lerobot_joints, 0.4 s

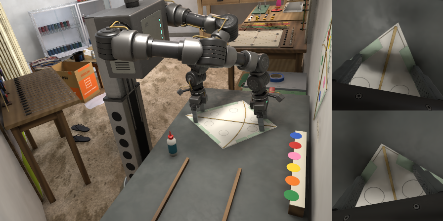R joints 82 -6 -119 52 -59 3 -23, 619 -34 15, 14 -1 -99, -6 -100 0, 94. L joints 81 -10 -118 109 -68 -16 24, 314 -15 14, 0 0 -100, 6 100 0, 96. Torso joints 755. Base. Camera 651 -1077 713, -38 78 -50, 92 36 -14
{"right_j1.pos": 82.3, "right_j2.pos": -6.4, "right_j3.pos": -119.0, "right_j4.pos": 52.0, "right_j5.pos": -59.4, "right_j6.pos": 3.1, "right_j7.pos": -23.1, "right_grip.pos": 86, "left_j1.pos": 81.2, "left_j2.pos": -10.0, "left_j3.pos": -117.7, "left_j4.pos": 108.8, "left_j5.pos": -67.6, "left_j6.pos": -16.3, "left_j7.pos": 24.1, "left_grip.pos": 87, "t1.pos": 755.2, "forward.pos": 0.0, "left.pos": 0.0, "turn_left.pos": 0.0}

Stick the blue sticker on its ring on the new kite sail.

{"right_j1.pos": 84.8, "right_j2.pos": -0.9, "right_j3.pos": -111.4, "right_j4.pos": 59.6, "right_j5.pos": -63.1, "right_j6.pos": -2.5, "right_j7.pos": -7.3, "right_grip.pos": 61, "left_j1.pos": 83.5, "left_j2.pos": 0.5, "left_j3.pos": -112.5, "left_j4.pos": 112.7, "left_j5.pos": -65.8, "left_j6.pos": -12.3, "left_j7.pos": 29.7, "left_grip.pos": 56, "t1.pos": 754.6, "forward.pos": 0.0, "left.pos": 0.0, "turn_left.pos": 0.0}
